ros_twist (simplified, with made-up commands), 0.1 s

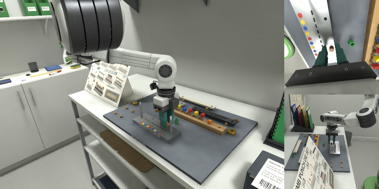R 624 78 49, 0 0 -100, 100 -1 0, 27. Base. Camera 169 -333 443, 58 71 -40, 75 -66 -7

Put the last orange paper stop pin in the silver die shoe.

twist: {linear: {x: 0.002, y: 0.001, z: 0.116}, angular: {x: 0.00, y: 0.00, z: 0.00}}
gripper: {position: 0.034}
cmd_vel: {linear: {x: 0.000, y: 0.000}, angular: {z: 0.00}}
